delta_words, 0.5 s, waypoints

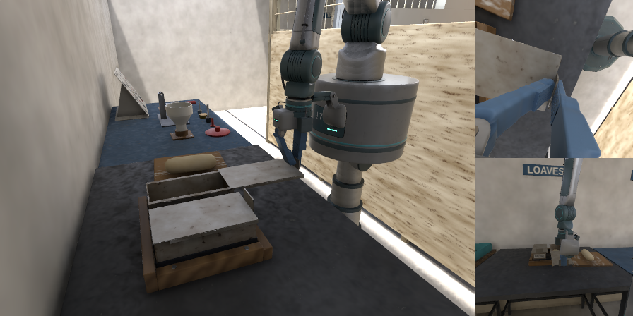R 148 314 693, 0 100 0, 94 0 34, 2. Base. Camera 414, -1 39 92, 100 2 0

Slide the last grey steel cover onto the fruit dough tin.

R left 111 down 1 near 40 tipaway 0 close 2
